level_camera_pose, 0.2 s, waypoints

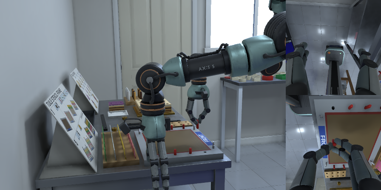R 212 327 1078, -3 100 -2, -98 -3 -17, 0, tips 0 -8 145, 12 10 148, -12 2 144. L 19 322 644, 0 100 0, -15 0 99, 126, tips 0 75 145, 12 -74 147, -12 -74 147. Base. Camera 450, -1 20 98, 100 3 0
R553582519497600498402497483000t500500500i500500500m500500500 L505580411500600500485500599126t500500500i500500500m500500500 B500500500

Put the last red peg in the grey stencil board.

R555582505496600498402496482000t500508496i500487495m500498499
